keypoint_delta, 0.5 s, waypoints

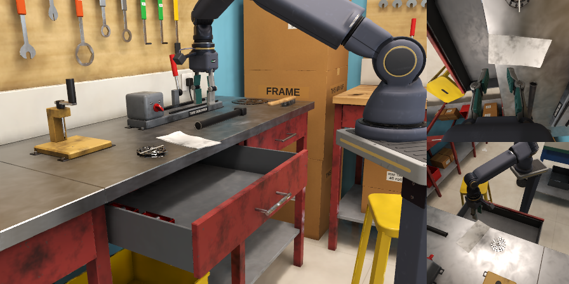R -31 163 1122, -2 100 1, -77 -2 64, 37. Camera 438, -1 25 97, 100 3 0

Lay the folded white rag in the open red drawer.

R591599394392489596416425592
